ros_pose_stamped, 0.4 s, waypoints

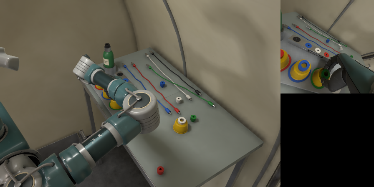R 516 135 63, 4 3 -100, 94 -34 3, 25, tips 16 27 124, 23 67 125, 6 67 124, -10 43 56, -22 42 51. Base. Camera 75 -530 794, 49 56 -67, 75 -66 0
pose: {position: {x: 0.5156, y: 0.1346, z: 0.0632}, orientation: {x: 0.817, y: 0.576, z: 0.027, w: 0.000}}
gripper: {position: 0.0251}
thumb: {thumb_x: 0.0159, thumb_y: 0.0270, thumb_z: 0.1240}
index: {index_x: 0.0232, index_y: 0.0673, index_z: 0.1249}
middle: {middle_x: 0.0060, middle_y: 0.0669, middle_z: 0.1240}
ring: {ring_x: -0.0098, ring_y: 0.0435, ring_z: 0.0557}
little: {little_x: -0.0218, little_y: 0.0419, little_z: 0.0510}
base: {forward: 0.0000, left: 0.0000, turn_left: 0.000}

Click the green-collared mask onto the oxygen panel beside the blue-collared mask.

pose: {position: {x: 0.5167, y: 0.1336, z: 0.0658}, orientation: {x: 0.818, y: 0.575, z: 0.022, w: 0.002}}
gripper: {position: 0.0093}
thumb: {thumb_x: 0.0159, thumb_y: 0.0410, thumb_z: 0.1210}
index: {index_x: 0.0232, index_y: 0.0613, index_z: 0.1242}
middle: {middle_x: 0.0057, middle_y: 0.0607, middle_z: 0.1231}
ring: {ring_x: -0.0099, ring_y: 0.0437, ring_z: 0.0554}
little: {little_x: -0.0215, little_y: 0.0419, little_z: 0.0512}
base: {forward: 0.0000, left: -0.0002, turn_left: 0.000}
